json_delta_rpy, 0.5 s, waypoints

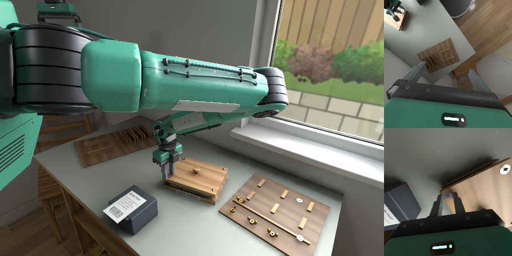R 430 -365 71, -1 0 -100, 75 -66 -1, 26. L 606 19 541, 0 0 -100, 0 100 0, 110. Base. Camera -252 -444 614, 90 -1 -45, -1 -100 1

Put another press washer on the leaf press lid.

{"right": {"position": {"x": -12.2, "y": -85.0, "z": 50.8}, "rotation": {"roll": 0.0, "pitch": -0.1, "yaw": 0.0}}, "left": {"position": {"x": -0.6, "y": -0.2, "z": 0.3}, "rotation": {"roll": -0.1, "pitch": 0.0, "yaw": 0.0}}}
